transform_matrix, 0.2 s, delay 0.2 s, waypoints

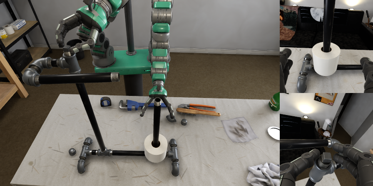R 784 -153 671, 73 -59 -34, -46 -80 39, 24, tips 0 -21 145, 12 19 146, -12 20 147. L 696 126 223, 92 -13 -38, -14 -99 0, 126, tips 0 75 146, 12 -74 147, -12 -74 147. Camera 1261 41 925, -72 1 -70, 4 100 -4
right matrix: 0.503 -0.460 0.732 0.784 0.129 -0.797 -0.589 -0.153 0.855 0.391 -0.342 0.671; gripper: 0.024; thumb: 0.000 -0.021 0.145; index: 0.012 0.019 0.146; middle: -0.012 0.020 0.147
left matrix: 0.373 -0.140 0.917 0.696 -0.054 -0.990 -0.129 0.126 0.926 -0.002 -0.377 0.223; gripper: 0.126; thumb: 0.000 0.075 0.146; index: 0.012 -0.074 0.147; middle: -0.012 -0.074 0.147

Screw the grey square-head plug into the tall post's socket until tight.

right matrix: 0.476 -0.303 0.826 0.784 0.221 -0.867 -0.446 -0.153 0.851 0.395 -0.346 0.671; gripper: 0.023; middle: -0.012 0.021 0.147
left matrix: 0.373 -0.140 0.917 0.695 -0.054 -0.990 -0.129 0.126 0.926 -0.002 -0.377 0.223; middle: -0.012 -0.073 0.147
